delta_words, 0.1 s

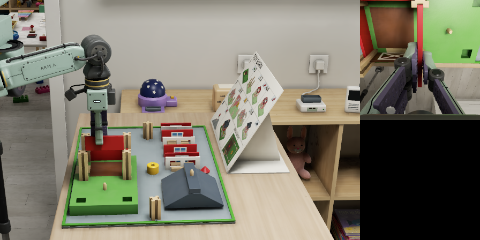R -208 654 1499, 0 100 0, 9 0 -100, 5. Base. Camera 815, 1 37 93, 100 -2 0

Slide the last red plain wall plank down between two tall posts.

R right 1 down 14 away 1 close 5 B500500500
